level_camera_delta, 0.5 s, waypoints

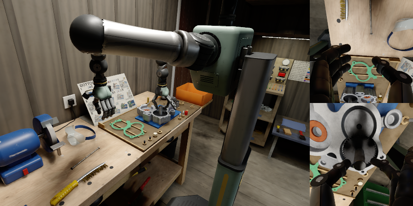R 65 498 1073, 3 100 -1, 99 -3 -12, 40, tips 0 -31 145, 23 93 137, 0 26 146, -23 94 136. L -237 400 760, 1 100 0, -79 1 61, 42, tips 0 31 144, 23 -30 146, 0 -29 146, -23 -29 146. Base. Camera 632, 2 40 92, 100 -4 0

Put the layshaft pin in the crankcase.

R500490500500500500499t500502500i500506495m500502500r500507494 L500500500500500500501t500501500i500500500m500500500r500500500 B500500500
